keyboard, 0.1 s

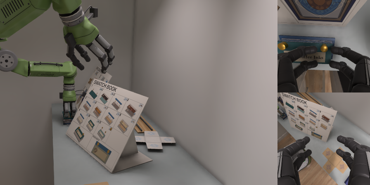R -125 96 777, 28 79 54, 89 0 -46, 63, tips 18 -40 147, 18 40 147, -18 40 147, -18 -40 147. L -348 461 1347, 0 100 0, 34 0 -94, 27, tips 18 22 131, 18 -21 130, -18 -21 130, -18 21 130. Base. Camera 496, 1 22 97, 100 -6 0

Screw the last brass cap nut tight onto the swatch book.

L> d2 f1 s3 q11 x1
